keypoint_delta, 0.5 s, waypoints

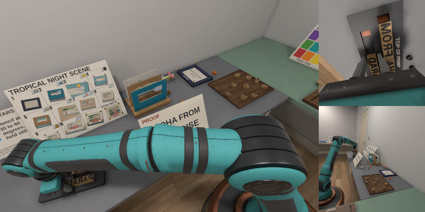R -376 600 179, 0 100 0, -26 0 96, 33. Base. Camera 632, -4 73 68, 100 6 0

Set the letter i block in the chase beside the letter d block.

R530470510501500496499500504 B500500500
